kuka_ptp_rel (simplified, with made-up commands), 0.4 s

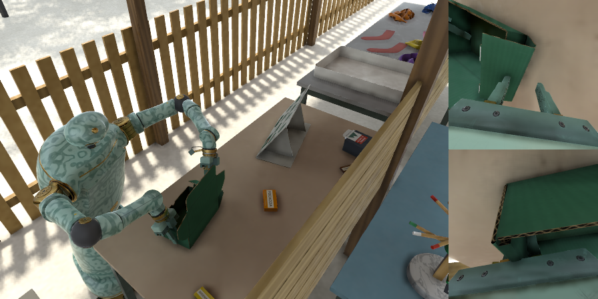R joints 128 26 -117 114 -133 83 -106, 570 -111 23, 43 -8 -90, 11 99 -3, 14. L joints 125 52 -107 98 -84 70 -158, 598 190 85, 14 -47 -87, 1 88 -47, 54. Torso joints 140. Base. Camera 1064 -776 1178, -28 71 -65, 94 35 -3

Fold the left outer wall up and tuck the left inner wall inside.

R: PTP_REL {A1 0.04, A2 -0.01, A3 0.00, A4 0.05, A5 0.00, A6 0.04, A7 0.03}
L: PTP_REL {A1 0.25, A2 -4.89, A3 0.45, A4 -0.19, A5 -0.96, A6 1.14, A7 -0.10}
L: GRIP(59.5)
